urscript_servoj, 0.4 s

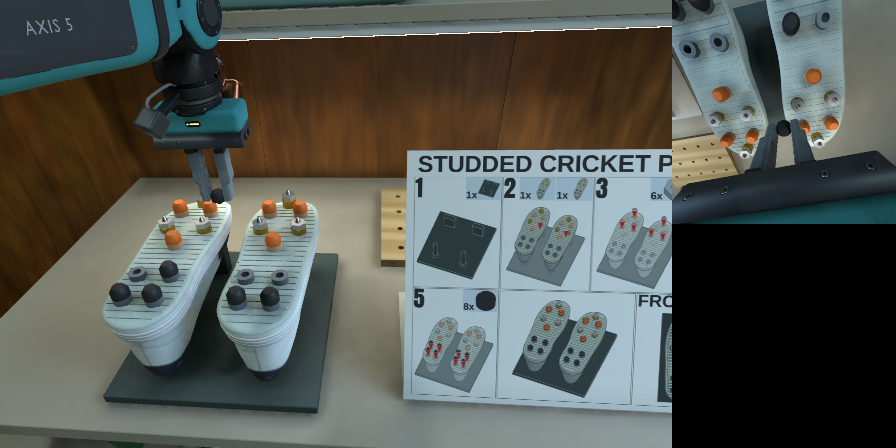R joints 27 -15 110 0 83 -12, 462 -204 196, 3 -1 -100, 26 97 0, 19. Base. Camera -83 -265 478, 82 -15 -55, -21 -98 -5
servoj([0.4727, -0.2613, 1.9248, 0.0042, 1.4406, -0.2111])
rq_move(210)
set_base([0.000, 0.000, 0.0000])

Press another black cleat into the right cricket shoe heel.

servoj([0.3614, -0.4172, 2.0436, 0.0070, 1.5040, -0.0931])
rq_move(235)
